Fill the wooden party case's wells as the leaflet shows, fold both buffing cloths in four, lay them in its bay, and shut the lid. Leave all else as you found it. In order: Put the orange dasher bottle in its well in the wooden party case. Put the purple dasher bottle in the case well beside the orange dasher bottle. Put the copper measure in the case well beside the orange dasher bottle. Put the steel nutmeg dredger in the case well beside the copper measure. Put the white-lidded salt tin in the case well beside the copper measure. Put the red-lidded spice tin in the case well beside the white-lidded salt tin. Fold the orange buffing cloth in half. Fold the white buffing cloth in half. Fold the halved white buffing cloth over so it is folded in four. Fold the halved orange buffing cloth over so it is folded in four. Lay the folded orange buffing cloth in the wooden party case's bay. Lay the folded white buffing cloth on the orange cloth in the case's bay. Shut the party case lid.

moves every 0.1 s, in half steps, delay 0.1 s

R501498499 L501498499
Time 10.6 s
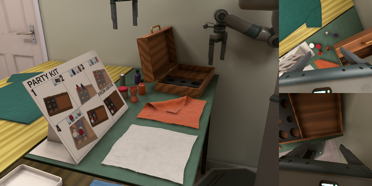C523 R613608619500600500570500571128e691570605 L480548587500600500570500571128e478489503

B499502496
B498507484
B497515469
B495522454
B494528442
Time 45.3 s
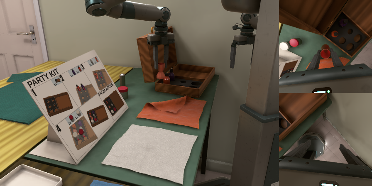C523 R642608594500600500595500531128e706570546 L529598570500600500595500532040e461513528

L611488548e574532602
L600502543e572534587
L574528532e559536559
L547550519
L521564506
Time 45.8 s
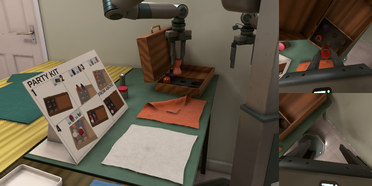C523 R643608595500600500595500531128e706570546 L550599579500600500595501532040e475521544

L508564500
L502544499
L501522498
hold
hold
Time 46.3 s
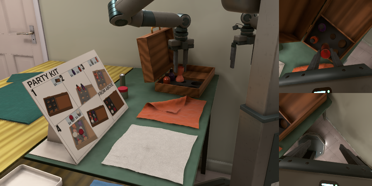C523 R642608595500600500595500531128e706570546 L552609580500600500595500532040e477525543

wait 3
L499498498
hold
L499498498
hold
hold
L501516498
L501532498
L501540498
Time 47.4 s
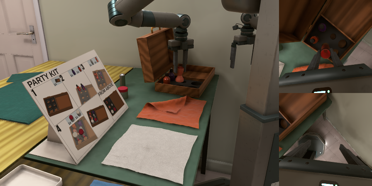C523 R642608595500600500595500531128e706570546 L551610580500600500595500532040e477526542

L499534498
L501526498
L499524498
L501524498
L501524498
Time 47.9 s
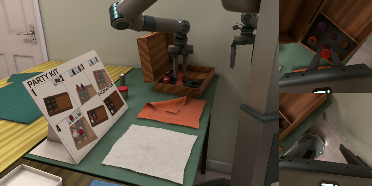C523 R642608595500600500595500531128e706570546 L551617580500600500595500532040e479529541

L501524498
L501522498e506504502
L501514498
hold
hold
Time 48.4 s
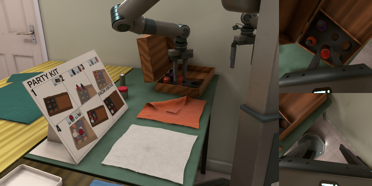C523 R642608595500600500595500531128e706570546 L551622580500600500595500532040e480531541

hold
L501498498500500500510
hold
hold
hold
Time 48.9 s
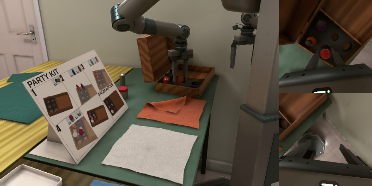C523 R642608595500600500595500531128e706570546 L551622580500600500595500532050e480531541

L501494498
L501470498
L497442497
L477414492
L453404483500500500503
L420416473
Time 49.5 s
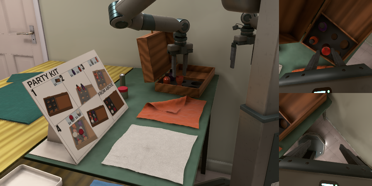C523 R643608595500600500595500531128e706570546 L548610579500600500595500532050e475525540

L396436464e418432433
L381452458e416430418
L376458459
L376460459
L378458462500500500503
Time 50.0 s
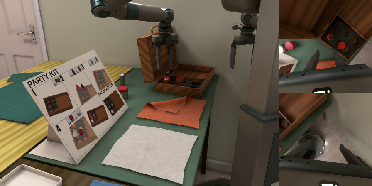C523 R642608595500600500595500531128e706570546 L525599571500600500595500532053e458511523

L377460464
L374460469
L371462479e463434412
L372466491
L376474515
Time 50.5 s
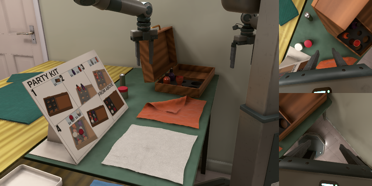C523 R642608594500600500595500531128e706570546 L498591566500600500595499531056e448497502

L384482540
L400492573
L421498597
L438502616
L451502624e524514597
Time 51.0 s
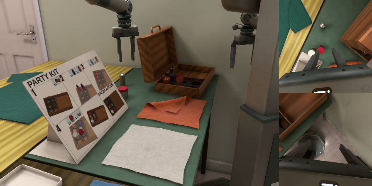C523 R642608595500600500595500531128e706570546 L477590581501600500595499532056e448495506

L459508626e530514605
L467522619
L477554595
L487586567
L495598536
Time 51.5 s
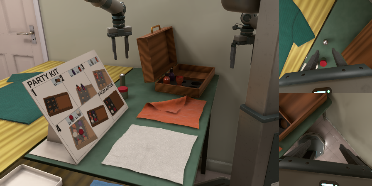C523 R642608595500600500595500531128e706570546 L470600605501600499595499532056e455501525

L498588514
L501558502
hold
hold
hold
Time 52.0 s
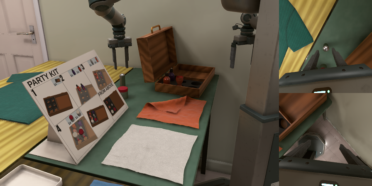C523 R642608594500600500595500531128e706570546 L470610606500600500595500532056e459507528

hold
hold
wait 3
L504522499
L506548500
L506568500e525534523
